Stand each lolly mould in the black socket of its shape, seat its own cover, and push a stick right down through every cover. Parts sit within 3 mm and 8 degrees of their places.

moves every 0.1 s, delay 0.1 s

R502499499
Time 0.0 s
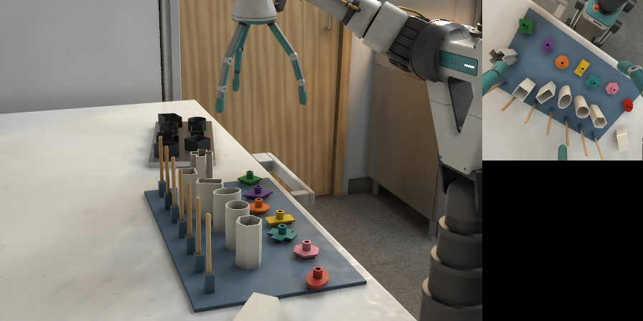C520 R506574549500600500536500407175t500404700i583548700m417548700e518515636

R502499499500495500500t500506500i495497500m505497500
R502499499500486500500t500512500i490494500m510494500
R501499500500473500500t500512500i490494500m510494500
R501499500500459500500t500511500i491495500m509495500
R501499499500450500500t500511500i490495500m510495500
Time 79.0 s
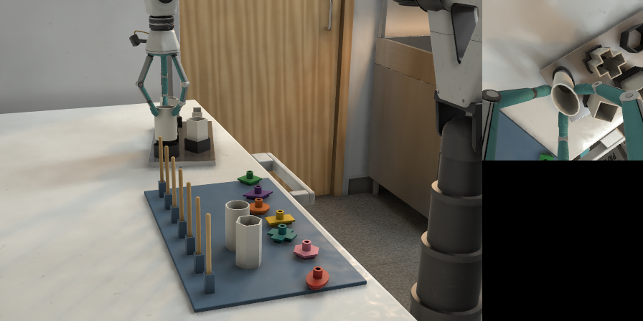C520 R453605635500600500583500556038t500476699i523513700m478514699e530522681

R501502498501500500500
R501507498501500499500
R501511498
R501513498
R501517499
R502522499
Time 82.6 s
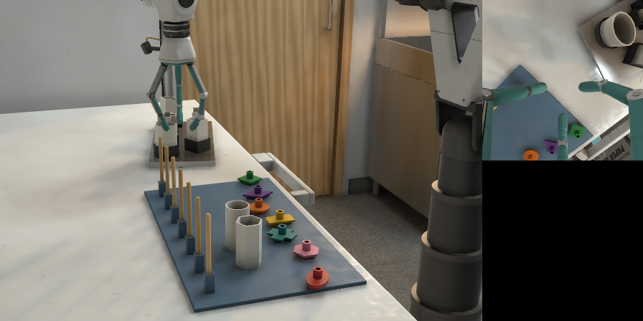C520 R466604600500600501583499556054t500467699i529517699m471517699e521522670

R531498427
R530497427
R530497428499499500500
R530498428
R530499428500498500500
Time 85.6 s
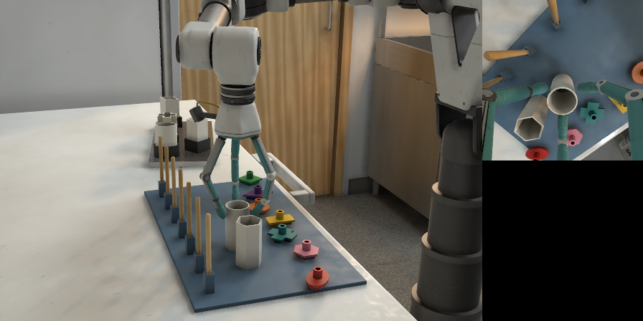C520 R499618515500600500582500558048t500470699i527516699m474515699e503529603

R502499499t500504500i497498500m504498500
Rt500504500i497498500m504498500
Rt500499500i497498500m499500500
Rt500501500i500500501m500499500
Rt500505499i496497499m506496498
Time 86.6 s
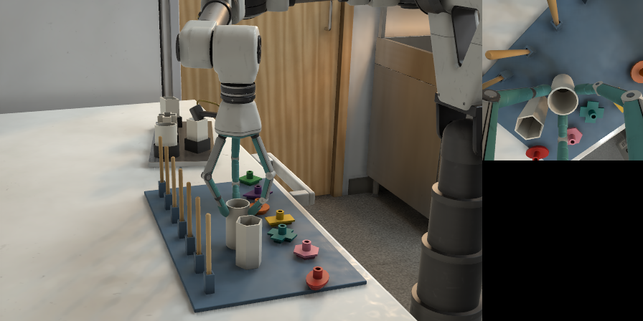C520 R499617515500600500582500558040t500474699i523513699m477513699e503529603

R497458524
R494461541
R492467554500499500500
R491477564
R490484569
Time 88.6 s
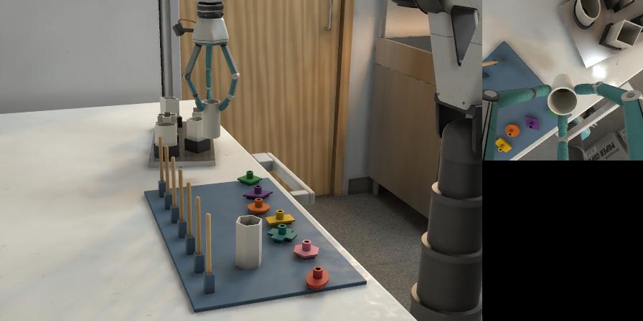C520 R483594614499600499579501561040t500474699i523513699m477513699e533520685

R489492571501499500500
R489493572
R489492572501499500500
R489492572501499500500
R489492572500498500500
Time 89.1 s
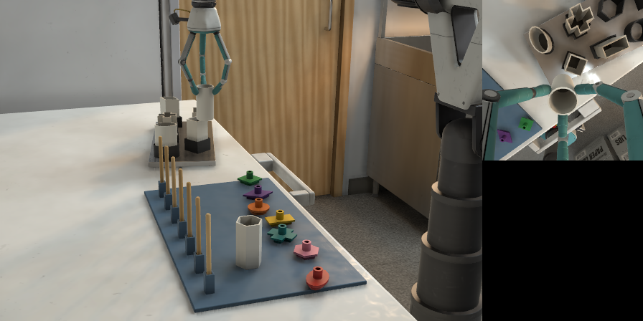C520 R478592642500600500578500562040t500474699i523513699m477513699e547522695

R489492571
R490493572
R490494572501499500500
R490497571
R490504567
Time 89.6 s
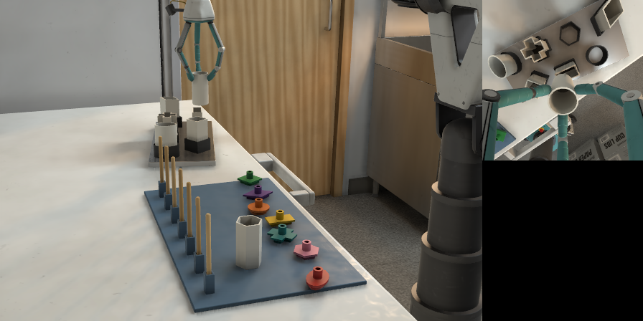C520 R472589673500600499577500564040t500474699i523513699m477513699e557523701

R491513560
R493525549
R495535537501499501500
R498536523m510495498
R500531512
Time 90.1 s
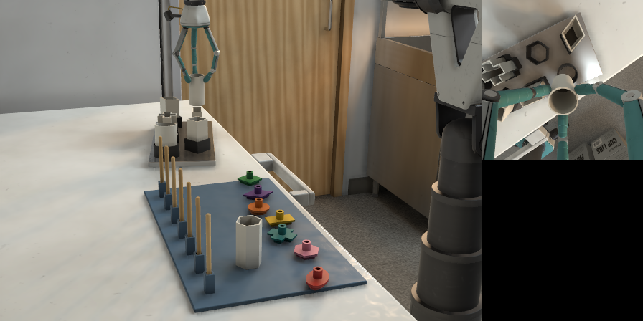C520 R469599692500600500576500564040t500474699i523513699m477513699e558523701

R501519505
hold
R502503500
hold
Ri492497499
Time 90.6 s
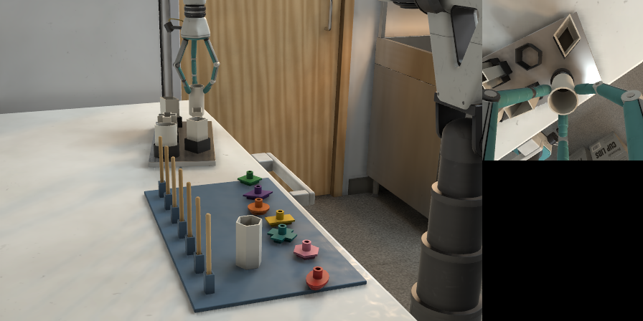C520 R469605694500600500576500565040t500474699i523513699m478514699e559524701

hold
hold
R501502498500501499500t500506499i491495498
R501506498
R501510498499501498500
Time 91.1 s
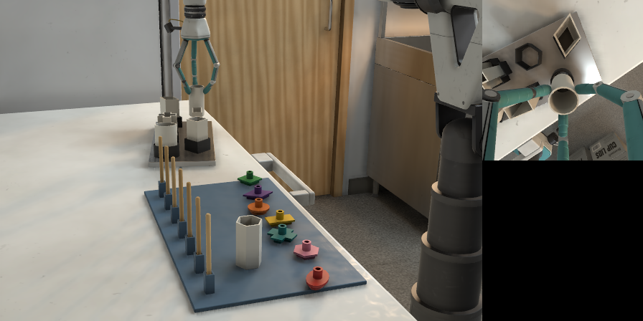C520 R469606694500600500577500564040t500474699i523514700m478514699e558524701

R501513498
R502517498
R502522499
R502522499
R501518499
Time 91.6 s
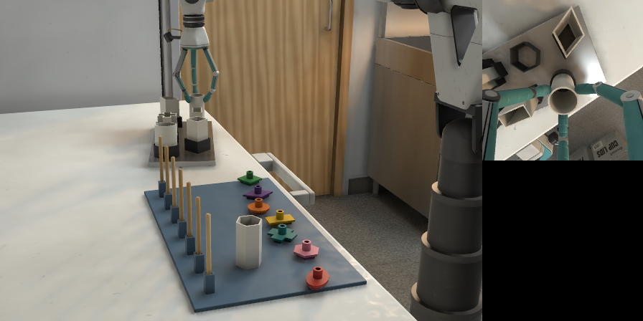C520 R469613694502600499577499564040t500474699i523514700m478514699e556525700

R501511499
hold
hold
hold
hold
R502499499t500504499i493497498m507496498
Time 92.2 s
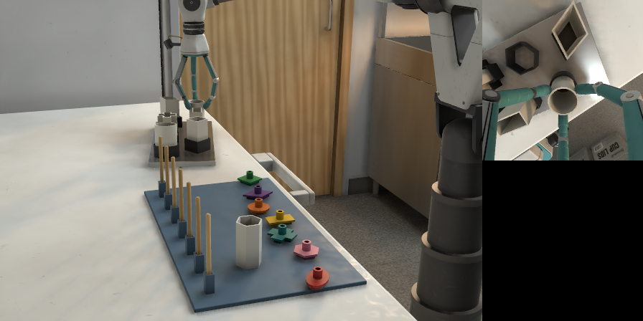C520 R469616694501600499577499564040t500475699i523514700m478514699e556525700

Rt500501500i498499500m502498500
Rt500499500i501500500m499500500
Rt500499500i501501500m499501500
Rt500498500i502501500m499501500
Rt500498500i502501500m498501500
Rt500495500i505502500m495503500
Rt500495500i504502500
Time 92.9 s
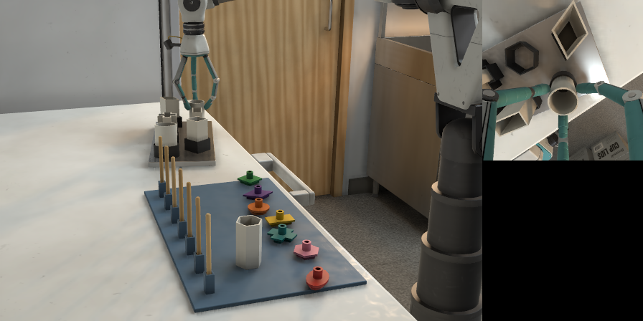C520 R469616693502600499577499564048t500470699i527516700m474516700e556525700

Rm497501500
hold
R501496499
R501487499
R502477498
R503470489
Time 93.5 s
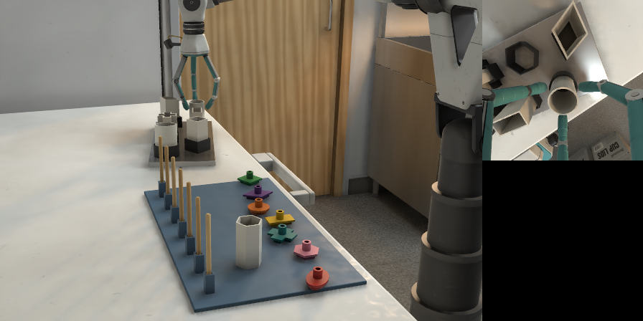C520 R469616694502600499577499564054t500467699i529517700m471517700e556525700

R506467476
R509473457
R512480442i499499500m501499500
R514487431t500504500i494496499m506496499
R515492427500499500500t500501500i499499500m501499500
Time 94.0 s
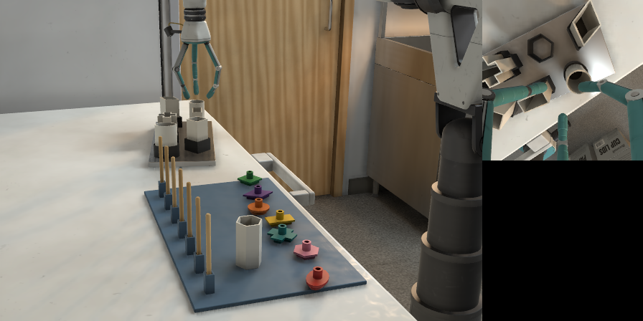C520 R471605680501600499577500564053t500467699i529516700m472516700e557524701

R516496425m499501500
R516497424500498500500
R516498424500498500500i501501500
R516498424
R515498424500498500500e472500484
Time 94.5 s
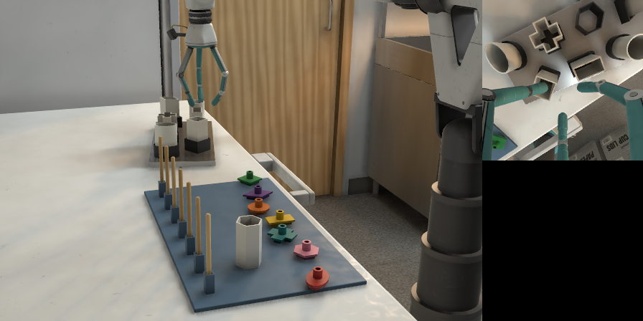C520 R476604654501600500576499565051t500468699i528516700m472516699e553524698

R516498424e469500481
R516498424499498500500e468500478
R516498424499498500500e465500474
R516498425
R515498425500498500500
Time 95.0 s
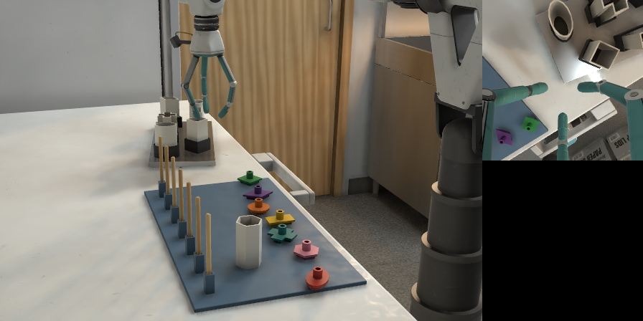C520 R481604625501600500574499567052t500468699i528516700m472516699e540525690

R516498425
R516498424500498500500
R516498424
R516498424499498500500e463501452
R516498425e465500449
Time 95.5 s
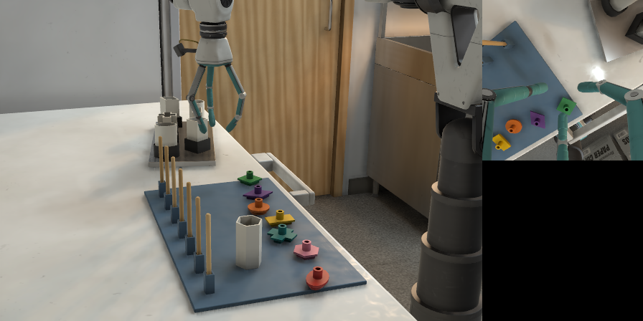C520 R486603595501600501573499568052t500468699i528516700m472516699e524525675

R516498425499498500500e467500446
R516498425e469500442
R516499424500498501500e472503440
R515498424500498501500e475503437
R515498424e479504436
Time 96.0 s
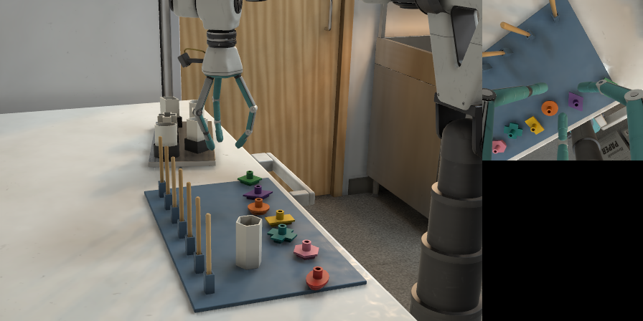C520 R492603566501600500571499570052t500468699i528516700m472516699e510525652

R516499425500498500500e482501433
R516498425e486501432
R516498425499498501500
R516498425499498501500
R516499425
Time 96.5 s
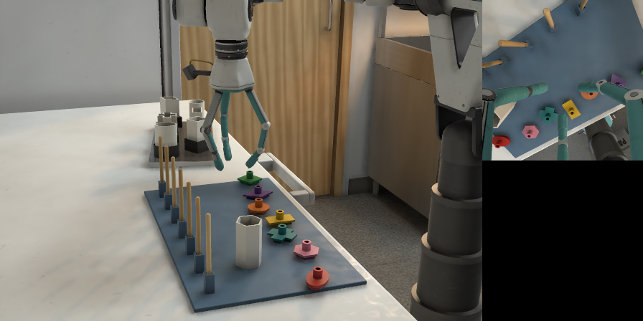C520 R497603536501600501569499572052t500468699i528516700m472516699e502526624

R516501425
R515505428
R514509433499499501500
R512514449
R508516466
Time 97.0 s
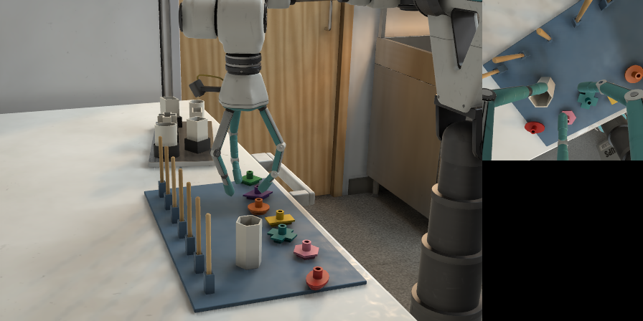C520 R502604508501600501568499573052t500468699i528516700m472516699e504527596

R505513482
hold
hold
hold
hold
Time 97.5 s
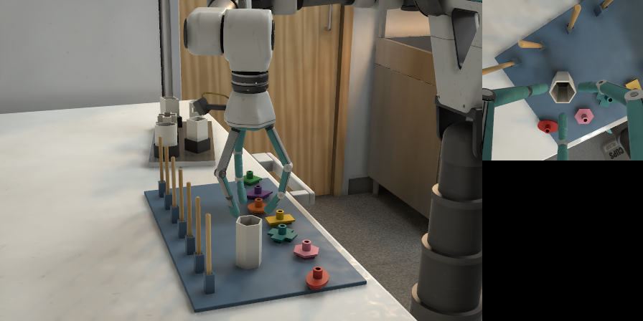C520 R504609499500600500568500573052t500468699i528516700m472516699e506530588

R502508500
R502517500501500500500
R502524500
R501525499
R501518499
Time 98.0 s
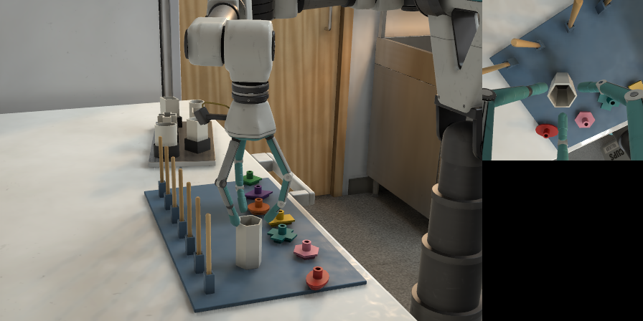C520 R504615499500600501568500573052t500468699i528516700m472516699e506533587

hold
hold
Rt500502500i497498500m502498500
Rt500504500i496497500m504497500
Rt500504500i496497500
